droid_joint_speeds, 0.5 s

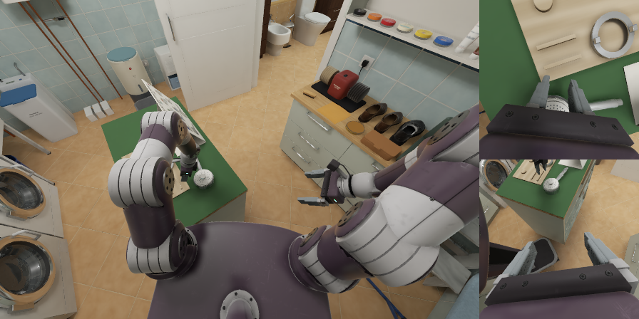R joints 44 6 26 132 55 51 15, 291 -214 292, 27 63 -73, 94 -34 5, 94. L joints 6 36 50 74 -47 29 -44, 421 308 80, -6 35 -94, 99 17 0, 38. Torso joints 868. Base. Camera 12 4 871, 55 3 -83, 6 -100 0

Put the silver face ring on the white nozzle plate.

[0.00, 0.00, 0.00, 0.00, 0.00, 0.00, 0.00, 0.00, 0.52, 0.50, -0.58, -0.25, 0.98, 0.08, -0.91, 0.60, 0.000, 0.000, 0.000, 0.000]
